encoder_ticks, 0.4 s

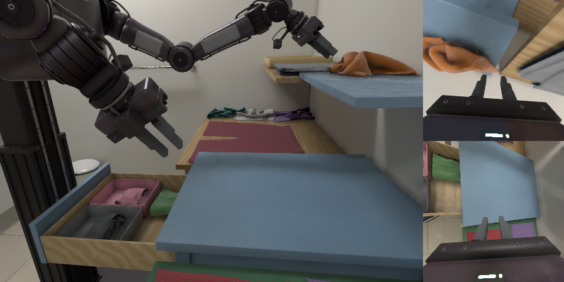R joints 102 97 -116 130 -42 -1 21, 430 -263 348, 45 43 -78, 87 0 50, 24. L joints 58 7 -9 59 -23 -64 -138, 823 200 492, 76 -3 -65, -12 98 -18, 32. Torso joints 793. Base. Camera 574 -691 510, -14 93 -33, 99 14 -4
3208,3148,725,3523,1571,2031,2290,24,2710,2128,1943,2721,1788,1317,476,32,793,0,0,2048

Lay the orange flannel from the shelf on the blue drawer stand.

3208,3149,725,3523,1571,2032,2290,24,2721,2120,1935,2636,1898,1428,535,32,793,0,0,2048
